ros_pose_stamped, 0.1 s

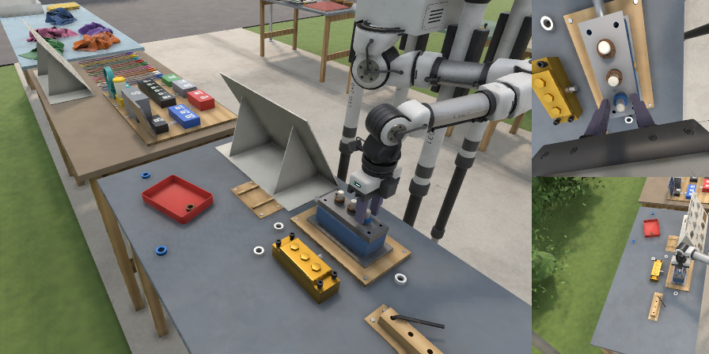R 499 245 111, 0 -1 -100, -100 1 0, 38. Base. Camera 1037 599 639, -48 -66 -58, -81 58 0
pose: {position: {x: 0.4993, y: 0.2452, z: 0.1111}, orientation: {x: 0.704, y: -0.710, z: 0.001, w: 0.003}}
gripper: {position: 0.0379}
base: {forward: 0.0000, left: 0.0000, turn_left: 0.000}

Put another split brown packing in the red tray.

pose: {position: {x: 0.4993, y: 0.2452, z: 0.1331}, orientation: {x: 0.704, y: -0.710, z: 0.001, w: 0.002}}
base: {forward: 0.0000, left: 0.0001, turn_left: 0.000}
